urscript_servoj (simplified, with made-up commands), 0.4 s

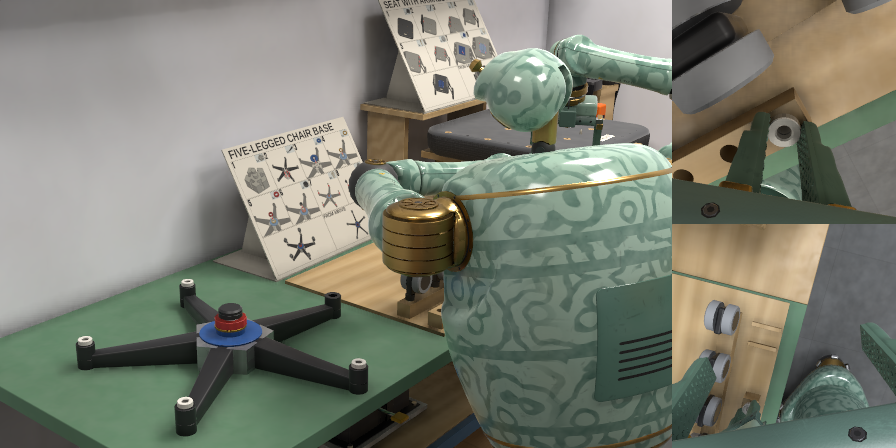R joints 157 62 -113 115 149 -124 132, 477 -330 273, 18 -14 -97, -64 -77 0, 110. L joints 105 -12 -94 82 121 -104 -72, 434 -138 49, 1 0 -100, -33 -94 0, 23. Torso joints 173. Base. Camera -994 944 758, 84 -43 -32, -45 -89 0
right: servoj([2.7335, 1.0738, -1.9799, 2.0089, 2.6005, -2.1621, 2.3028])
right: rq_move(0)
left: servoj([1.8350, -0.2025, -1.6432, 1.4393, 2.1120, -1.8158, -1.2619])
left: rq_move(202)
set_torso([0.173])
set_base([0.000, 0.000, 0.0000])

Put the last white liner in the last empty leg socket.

left: servoj([1.8705, -0.2017, -1.6251, 1.4418, 2.1548, -1.8369, -1.2523])
left: rq_move(255)
set_base([0.000, 0.000, -0.0002])
